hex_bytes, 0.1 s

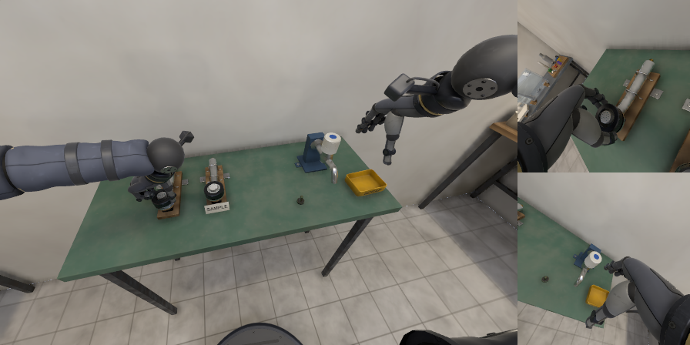R 270 284 372, 0 100 0, -12 0 99, 96, tips 15 -12 123, 21 106 124, 4 106 125, -13 107 122, -28 104 102. L -286 463 352, 1 100 0, 96 -1 -29, 56, tips 15 -9 125, 24 -81 125, 6 -80 126, -10 -40 66, -21 -39 59. Base. Camera 1388, 0 72 70, 100 0 0

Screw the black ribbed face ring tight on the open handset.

8008008008008008000008008008008008008008008008008008008008008008008008008008018038809998017B27E580383E80080083F7F180080080080C7FD7F1800800800
